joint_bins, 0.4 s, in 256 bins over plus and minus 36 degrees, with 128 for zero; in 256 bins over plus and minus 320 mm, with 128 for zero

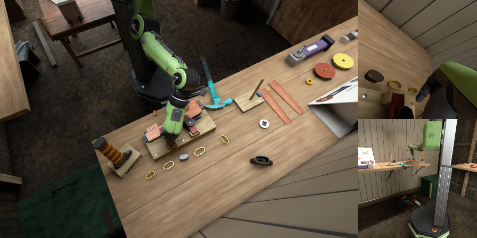R joints 41 52 46 -79 31, 436 -725 946, -35 -12 -93, 33 -94 -1, 29, tips 15 16 124, 15 77 126, 6 43 74, -10 41 66. Torso joints 711. Base. Camera 578 -959 1623, -17 40 -90, 93 38 -1

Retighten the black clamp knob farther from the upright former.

123 128 130 135 115 76 128 128 128 128 128 128 128 128 128 128 128 128 128 128 128 128
